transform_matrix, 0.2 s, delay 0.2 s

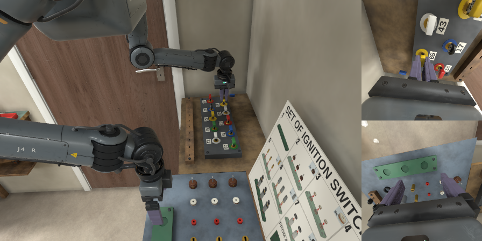R 90 -236 108, 0 0 -100, 0 100 0, 94. L 347 390 41, 0 12 -99, -100 1 0, 11. Base. Camera 211 -603 652, -8 80 -59, 99 2 -10
right matrix: -1.000 0.000 0.000 0.090 0.000 1.000 0.000 -0.236 0.000 0.000 -1.000 0.108; gripper: 0.094
left matrix: -0.009 -1.000 0.002 0.347 -0.992 0.009 0.125 0.390 -0.125 -0.001 -0.992 0.041; gripper: 0.011
base: 0.000 0.000 0.000

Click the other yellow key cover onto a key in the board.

right matrix: -1.000 0.000 0.000 0.090 0.000 1.000 0.000 -0.237 0.000 0.000 -1.000 0.108
left matrix: -0.010 -1.000 0.003 0.348 -0.992 0.010 0.125 0.391 -0.125 -0.002 -0.992 0.029; gripper: 0.000
